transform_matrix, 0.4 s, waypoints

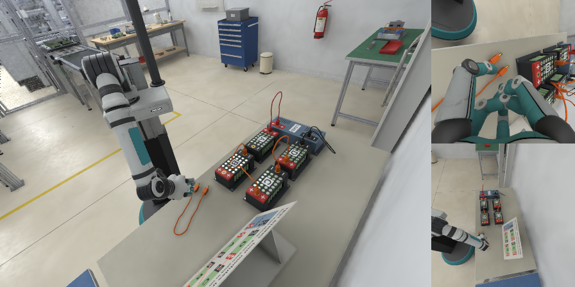R 521 160 107, -45 49 -74, 63 77 13, 25, tips 0 -31 146, -14 5 113, 9 13 147, -8 11 146, 21 7 89. Base. Camera 1119 141 805, -74 21 -64, 36 92 -12
matrix: -0.631 0.631 -0.452 0.521 0.411 0.765 0.495 0.160 0.658 0.126 -0.742 0.107; gripper: 0.025; thumb: 0.000 -0.031 0.146; index: -0.014 0.005 0.113; middle: 0.009 0.013 0.147; ring: -0.008 0.011 0.146; little: 0.021 0.007 0.089
base: 0.000 0.000 0.000

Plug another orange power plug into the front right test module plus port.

matrix: -0.508 0.699 -0.503 0.520 0.495 0.715 0.494 0.158 0.705 0.002 -0.709 0.061; gripper: 0.026; thumb: 0.000 -0.032 0.146; index: -0.019 0.007 0.104; middle: 0.009 0.014 0.147; little: 0.020 0.007 0.094
